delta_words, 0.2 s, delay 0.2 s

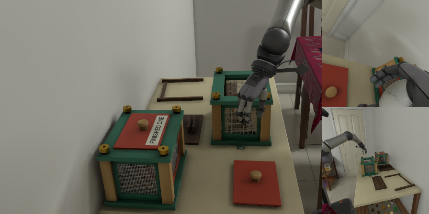R 199 472 855, 0 100 0, -78 0 -62, 42, tips 12 12 104, 20 66 105, 5 66 105, -9 34 55. Base. Camera 661, -4 44 90, 100 9 0

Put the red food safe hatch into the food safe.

R right 2 down 82 near 34 ccw 10 open 1t500500500i500500500m500500500r500500500 B500500500
